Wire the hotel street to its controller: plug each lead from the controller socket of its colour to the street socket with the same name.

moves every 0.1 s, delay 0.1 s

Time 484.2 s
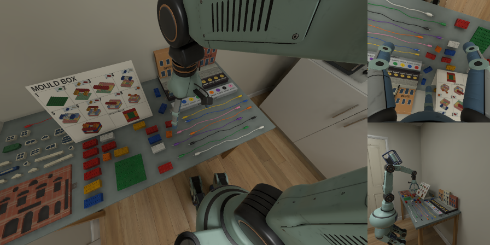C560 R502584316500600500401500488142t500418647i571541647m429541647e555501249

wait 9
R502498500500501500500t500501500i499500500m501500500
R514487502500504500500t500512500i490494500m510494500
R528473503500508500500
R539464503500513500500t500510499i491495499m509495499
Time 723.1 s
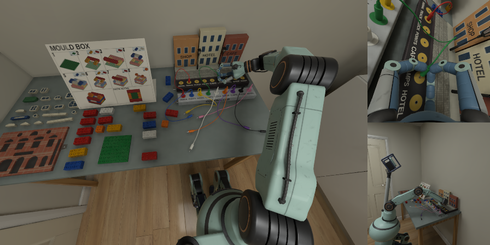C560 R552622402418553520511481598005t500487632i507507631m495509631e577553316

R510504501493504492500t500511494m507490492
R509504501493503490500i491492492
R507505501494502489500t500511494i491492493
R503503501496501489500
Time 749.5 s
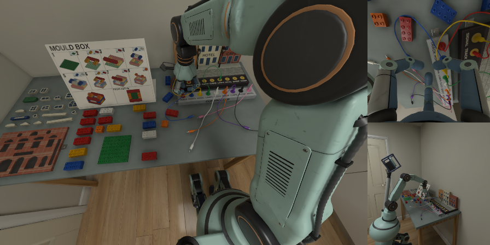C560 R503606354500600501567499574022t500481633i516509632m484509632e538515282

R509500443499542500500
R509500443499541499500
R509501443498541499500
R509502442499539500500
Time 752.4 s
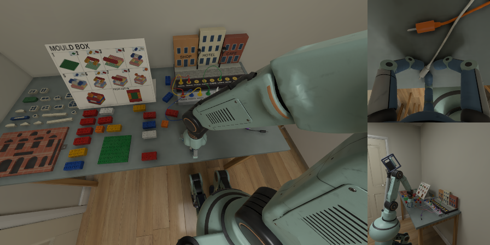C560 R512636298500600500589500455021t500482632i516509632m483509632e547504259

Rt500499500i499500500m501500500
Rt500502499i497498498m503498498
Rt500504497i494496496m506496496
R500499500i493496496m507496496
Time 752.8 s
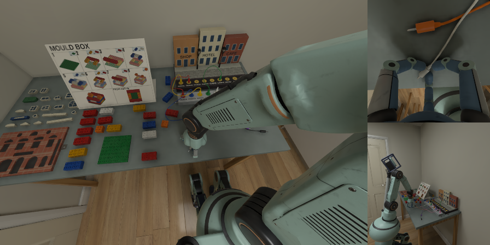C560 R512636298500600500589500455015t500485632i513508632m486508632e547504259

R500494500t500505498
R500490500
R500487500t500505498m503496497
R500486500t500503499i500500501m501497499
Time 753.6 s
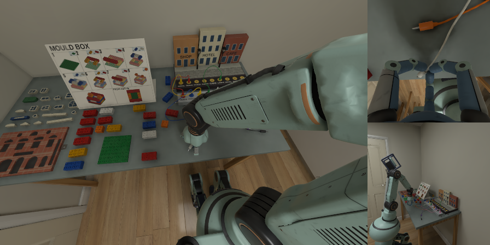C560 R512628298500600500589500455007t500487632i508506630m491508631e552502253

hold
Ri500499500
hold
Ri501500500m500498500
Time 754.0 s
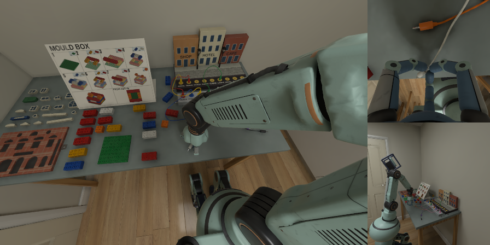C560 R512627298500600500589500455007t500487632i508505631m491508631e552502253

R502503506t500501500i501500501m499498501
R507509515
R507512517
R504514510
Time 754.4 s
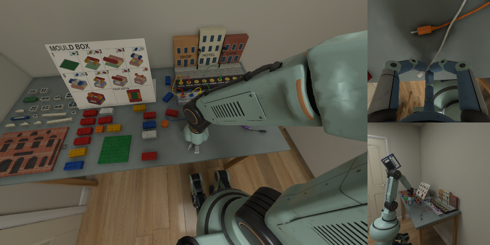C560 R513629301500600500589500455008t500487633i509506631m490507632e551503255

R501512502
R500510499
R500506500
hold
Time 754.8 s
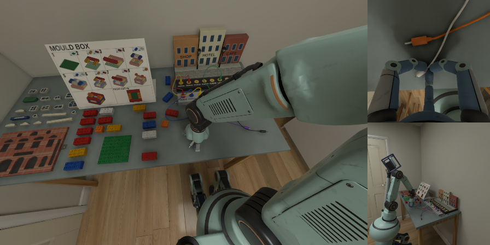C560 R514634303500600500589500455008t500487633i509506632m490507632e548504260

R500500500
Ri501500500
hold
Rm499500500
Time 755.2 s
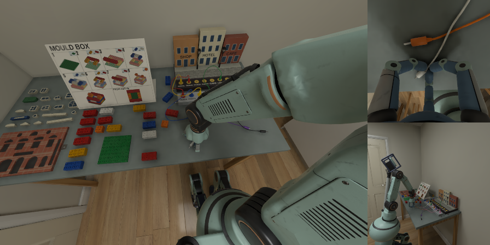C560 R514635304500600500589500455008t500487633i509506632m490507632e547504260

R500502500t500497500i504502501m496501500
Rt500493500i508504501m493503500
Rt500492500i508504501m493503500
Ri506503500m495503500
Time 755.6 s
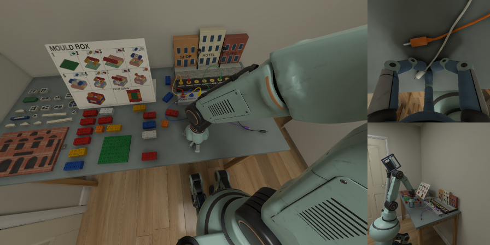C560 R514635303500600500589500455014t500484633i513508632m487508632e547504261

R500499500
R500497500
R500495500
R500490500
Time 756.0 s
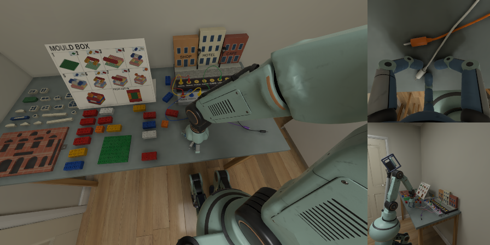C560 R515635303500600500589500455026t500479633i518510632m482510632e547504260

R500483500
R500479500
R500479500
R500484500
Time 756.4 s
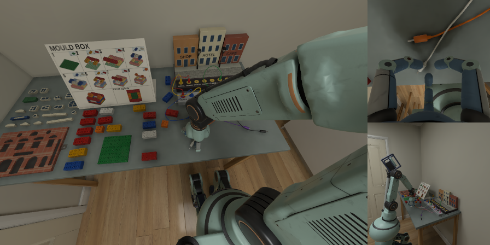C560 R514628304500600500589500455026t500479633i519511632m482511632e551503255

R500489500
R500494500
R500496500
hold
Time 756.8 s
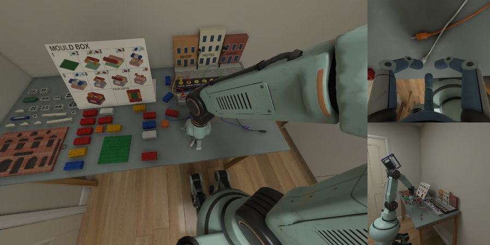C560 R515623303500600500589500455026t500479633i519511632m482511632e553502251

hold
hold
R496495494500505500500t500501500i499499500m501499500
R493491489500509500500
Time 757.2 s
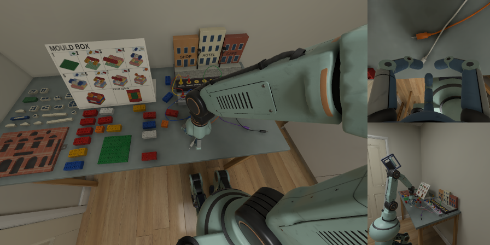C560 R514622303500600500589500454026t500479633i519510632m482511632e553502251

R495497491500506500500
R499505497i499500500
R500507500
R500505501
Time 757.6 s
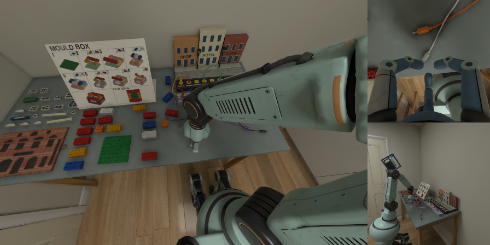C560 R513622300500600500585500447024t500480633i517510632m483510632e554502249

hold
hold
hold
R500508500
R500516501
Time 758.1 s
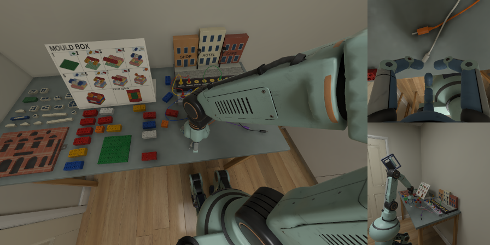C560 R513623300500600500585500448024t500480633i517510632m483510632e554502251

R500520502
R500519502
R501517501
R500515500
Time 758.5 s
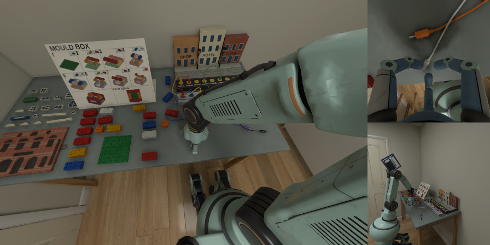C560 R513630301500600500585500448024t500480633i517510632m483510632e550503256

R500513500
R500510500
hold
R500502499
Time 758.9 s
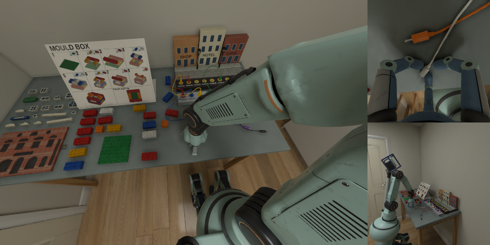C560 R513636301500600500585500448024t500480632i517510632m483510632e547504261

hold
hold
Rt500504501i496498501m504498501
hold
hold
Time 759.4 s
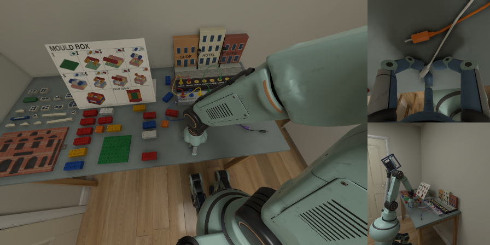C560 R512636301500600500585500448020t500482632i515509632m484509632e547504261

Rt500504500i497498500m503498500
Rt500501499i498498498m503499498
Rt500503498i495497497m505497497
R501502500t500505497i493496495m507495495
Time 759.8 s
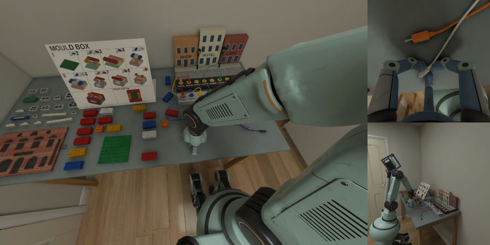C560 R512636301500600500585500448014t500485632i513507632m487508632e547504260

Rm506496496
R500499500
R500495500i497497498
R500491500i498497499
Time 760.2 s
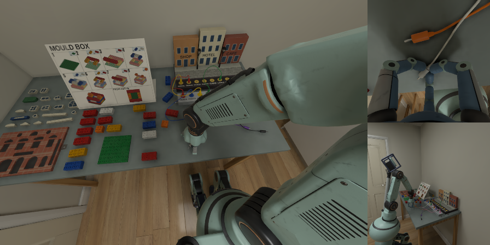C560 R513636301500600500585500448008t500485632i508506629m491507630e547504260

R500488499
R500486500
R500483500
R500486500
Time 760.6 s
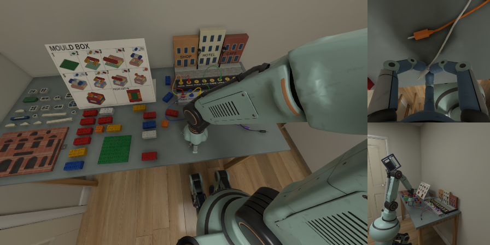C560 R513630301500600500585500448008t500485632i508506630m491507630e549503257

hold
hold
hold
R499483502t500509495i493494495m508493494
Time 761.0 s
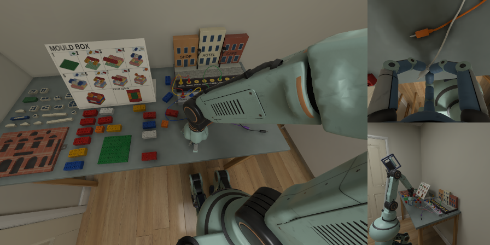C560 R513628301500600500585500448008t500485632i508506630m491507630e551503254

R498465504500499501500t500514490i487491488m514490487
R498452509501492504500t500515489i486490487m515489486
R498448516502484507500t500516489i486489487m515488486
R499459527504478510500
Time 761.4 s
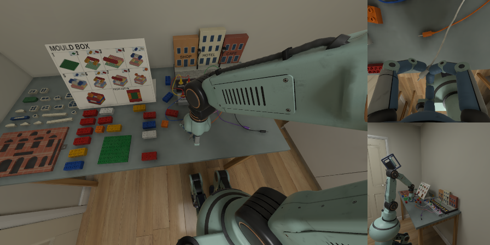C560 R512611304496600501589504455005t500486631i506506629m493507629e556501247

R500474538505475511500m515487486
R500487543507474511500
R501494543508474511500
R502497541510474511500t500516489i485489485m516487484
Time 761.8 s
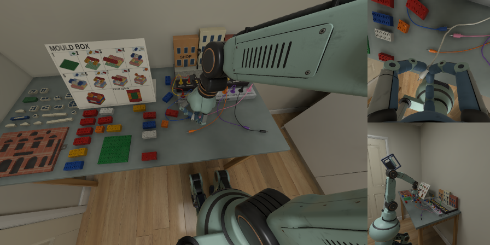C560 R511601320479598505597522491005t500486631i505506630m493507630e556501244

R501498538511474511500
R501498537512474511500
R501498536513476510500
R502498536515476510500
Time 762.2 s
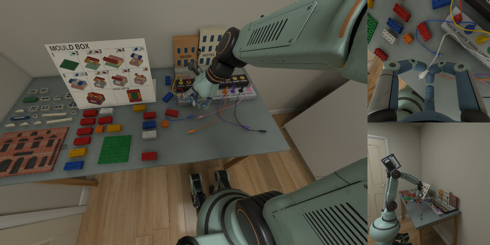C560 R511600337461592508588535531005t500487631i505506630m493507630e552503254

R501498536516476510500
R501499536517477509500
R501499535518478509500
R501498536519479509500
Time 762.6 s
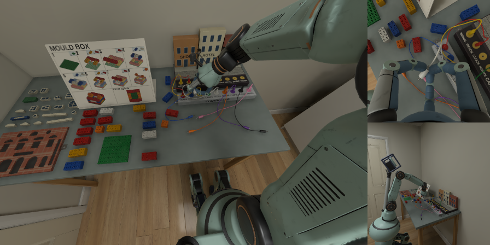C560 R511599352445583512567534566005t500487631i505506630m493507630e551506266

R502498537520480509500
R502499538521480509500
R501499539521481509500
R501499542522483508500
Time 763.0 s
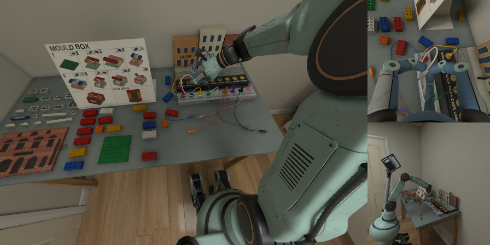C560 R512598369431570516539518590005t500487631i505506630m493507630e552512280

R503501546524483508500
R503504549524484508500
R504511551523486507500
R503528540517491505500
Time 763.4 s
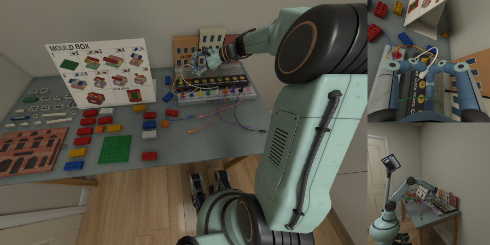C560 R513598389419556518514488598005t500487631i505506630m493507630e555524297

R502544525510496504500
R500545510504499502500
R500536502
R500522500
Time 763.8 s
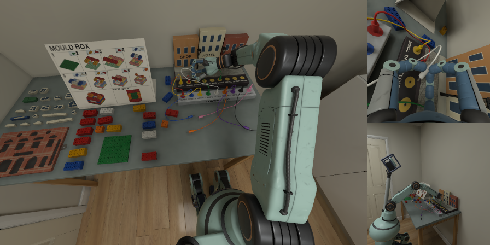C560 R513614398416550519508476597005t500487631i505506630m493507630e558539310

R500512499
R500506500
R500503500
hold
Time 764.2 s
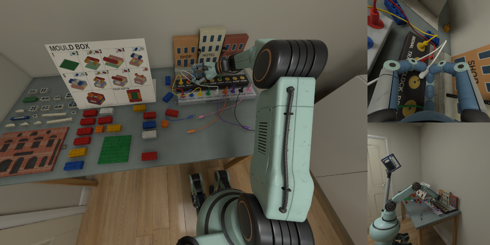C560 R513619399416550520509476597005t500487631i505506630m493507630e558542313

hold
hold
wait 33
R502502498
R503503496
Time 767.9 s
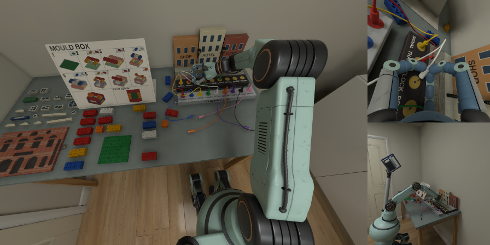C560 R513620398416550520509476597005t500487631i505506630m493507630e558542313

R502503497
R501502500
R500503501
R500503501
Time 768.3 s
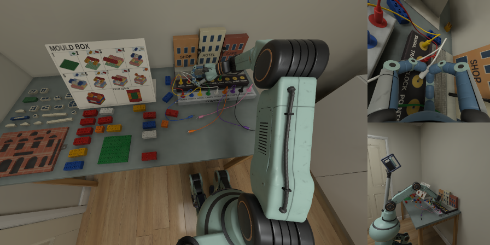C560 R514621398416550520509476597005t500487631i505506630m493507630e558542313

R501503501
R502502500
R501501500
hold
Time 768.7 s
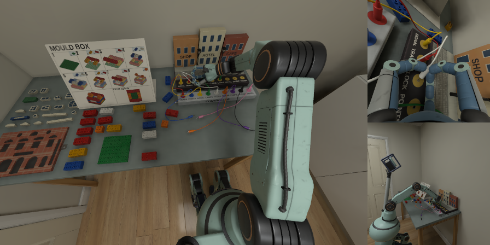C560 R514622398416550520509476597005t500487631i505506630m493508630e559543313

hold
hold
hold
hold
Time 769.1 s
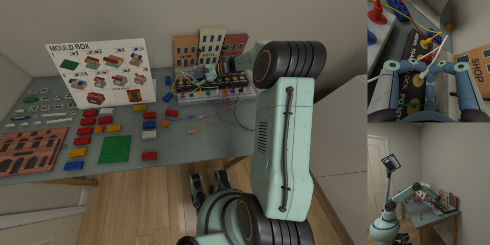C560 R514622398416550520509476597005t500487631i505506630m493508630e559543313

R503501500498501499500t500514491i488490488m514488487
R506501500496502499500t500513493i490491490m512489490
R508500501495503498500t500512493i491492491m511490490
R509501501494504497500t500511494i491492492m509490491
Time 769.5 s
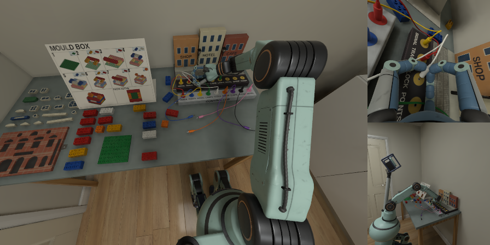C560 R516622398417552520510480597005t500487632i506506631m494508631e559543313

R509502501493504494500m509490491
R509503501493503492500i491493493m508491492
R508504500493503491500m507491492
R507504500494503490500t500511494
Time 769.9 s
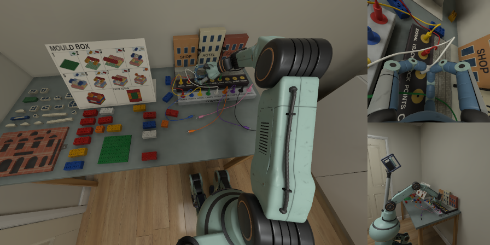C560 R519622398422560518514488598006t500486633i507506631m495508631e559541312

R504504501496501488500i491493493
R501503501498499488500
R500504500498499490500
R499505500499499492500
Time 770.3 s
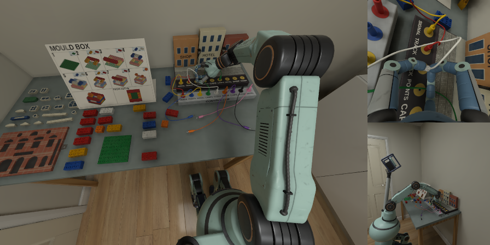C560 R520622398433573516513491599006t500486634i507506631m496509631e557539311

R500505500499500495500
R501504500499500498500
hold
hold
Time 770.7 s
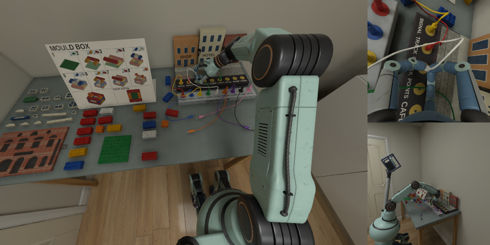C560 R520623398437576515513491599006t500486634i507506631m496509631e555539310

R500502500t500511493i492493494m505491493
R500501500500500499500t500508495i495495496m502493496
R500500500499500496500t500502497i502499499m495497499
R500500500498500491500t500498499i507502502m490500501
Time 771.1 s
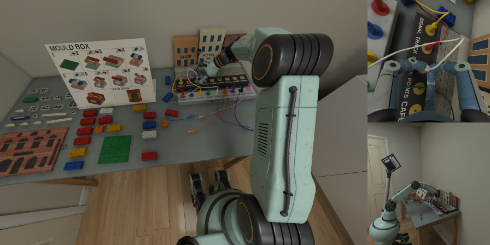C560 R520623398438577515513491599006t500486634i507506631m496509631e555538310

R498498499496499481500t500497499i508503502m489500502
R498496499493499472500i508503503m491501502
R497494500492500467500i504501501m496501501
R498494501492500465500i501500500m499500500
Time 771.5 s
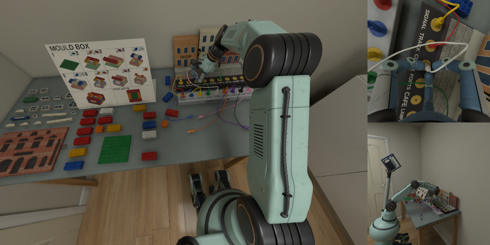C560 R520622398465593508509496599019t500483633i515509633m485509633e550538310

R498493501494500472500
R499494501496501481500
R500497500498501491500m501500500
hold
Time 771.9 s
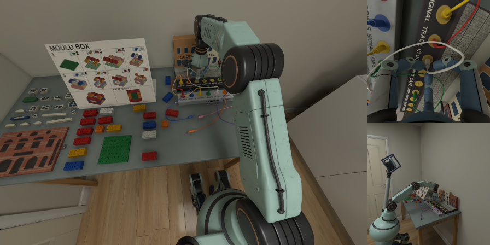C560 R521620398499600500510500600019t500482633i515509633m484509633e539545313

hold
R501501500t500505500i495498500m504497500
R501503500m504497500
R502503500t500505500i496498500m505497500
R502502500t500504500i496497500m505498500
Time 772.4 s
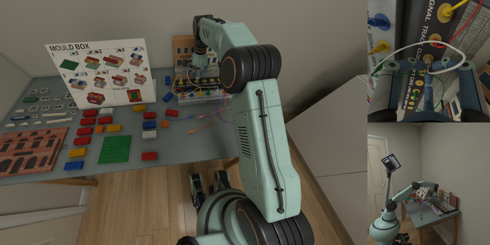C560 R521620398500600500510500600013t500486633i512507633m487507633e539546313

R502502500t500504500i496497500m505498500
R501504500t500504500i496497500m505497500
R500507500t500499500i500500499m505497500
R500512500500499499500t500499500m505497500
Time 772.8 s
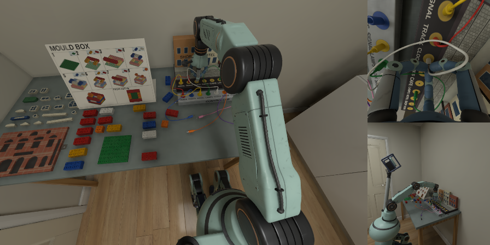C560 R522621398500600500510500600004t500490633i509506633m493504633e539546314

R500515499t500504498i494496496m505497496
R500516499499500500500
R499514500
Rt500504499
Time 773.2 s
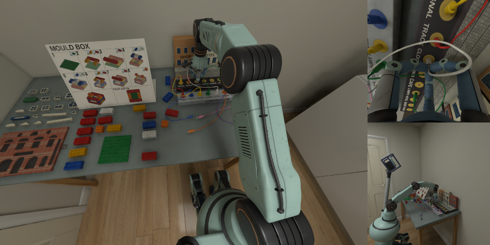C560 R522623398500600501509499600002t500490631i509506631m496503631e539546314

Rt500505499i493495497m504497497
R500514500
Rt500506498i492494496m505496496
hold
R499512501t500507497i491493495m507495495
R499506501
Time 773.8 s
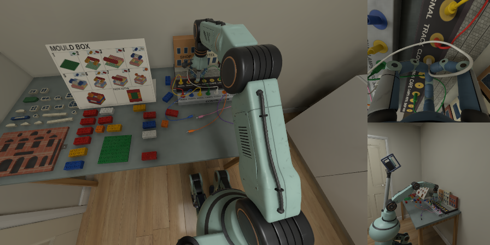C560 R522623398499600501509499600002t500490631i510507631m496504631e539546314

R499500501t500508497i489493494m508494494
R500499500
R500499500t500509495i488492492m509494492
Rt500510494i487492490m510494491
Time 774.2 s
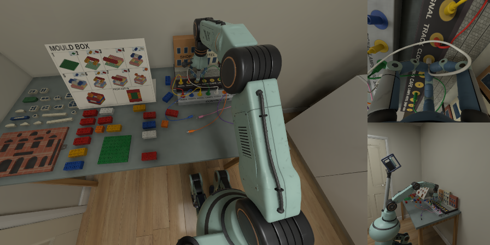C560 R522622397500600500509500600001t500490632i509506632m496503632e539546313

Rt500510493m511493490
Ri486491489
Rt500505495i492494493m505496494
Rt500495499i502500498m493503499
Rt500488500i510505500m485508501
R500499500t500487501i512506500m484509502
Rm489506502
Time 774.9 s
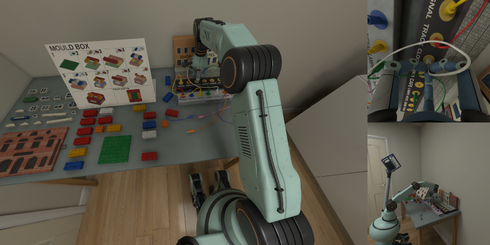C560 R522622398500600500509500600009t500485632i511507631m491505631e539546313

Rt500497500i504502501
hold
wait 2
R500499500
R500496500
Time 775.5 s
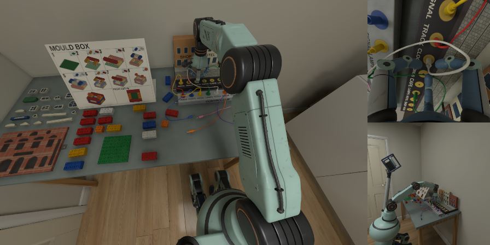C560 R522622398500600500509500600030t500477633i520511633m480511633e539546313

R500492500
R500486500
R500479500
R500474500
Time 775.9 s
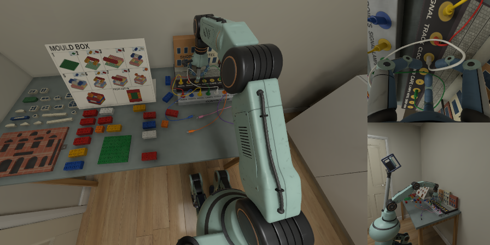C560 R522618398500600500509500600030t500477633i520511633m480511633e539545313

R500473500
R500478500
R500486500
R500493500
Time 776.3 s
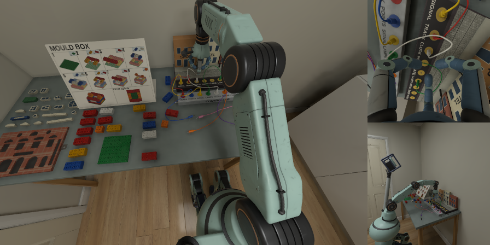C560 R522607397500600500509500600030t500477633i520511633m480511633e539544312

hold
hold
hold
R511495512503501499500t500490501i510506503m490506503
